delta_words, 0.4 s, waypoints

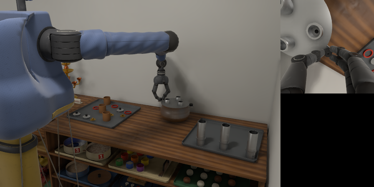R 150 686 1917, 1 100 1, -99 1 -13, 13, tips 0 -19 177, 15 16 178, -15 18 178. Base. Camera 823, 0 32 95, 100 1 0

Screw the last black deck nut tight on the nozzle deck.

R left 1 down 1 near 2 cw 46 tipleft 1 close 13t500514494i500490496m500489496 B500500500
